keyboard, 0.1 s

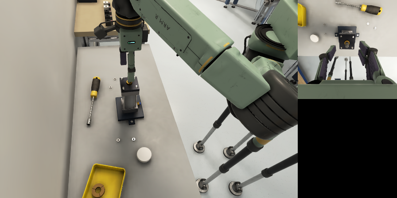R -30 372 415, 0 100 0, -21 -1 98, 66. Base. Camera 584, 6 78 62, 100 -8 0

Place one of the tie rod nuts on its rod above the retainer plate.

> a6 r3 w13 q1 x36
